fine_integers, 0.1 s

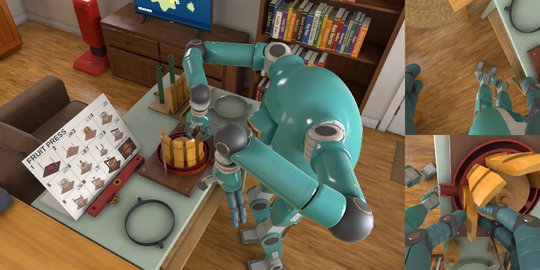R 375 -69 170, 3 -8 -100, 87 -50 6, 13, tips 0 -16 145, 12 15 146, -12 13 147. L 359 358 367, 1 -1 -100, 34 -94 1, 126, tips 0 75 145, 12 -74 147, -12 -74 147. Base. Camera 490 851 1129, -10 -69 -71, -99 14 0
37490,-6881,16983,26498,15323,-183,1316,0,-1637,14494,1151,1462,14609,-1152,1316,14685,35931,35823,36717,30857,5466,102,12610,0,7513,14545,1152,-7403,14656,-1151,-7403,14656,0,0,0

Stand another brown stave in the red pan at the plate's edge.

37478,-6869,17003,26495,15326,-174,2314,0,-2118,14492,1152,1947,14605,-1152,2002,14682,35916,35829,36748,30855,5466,113,12610,0,7513,14545,1152,-7403,14656,-1151,-7403,14656,2,-1,0
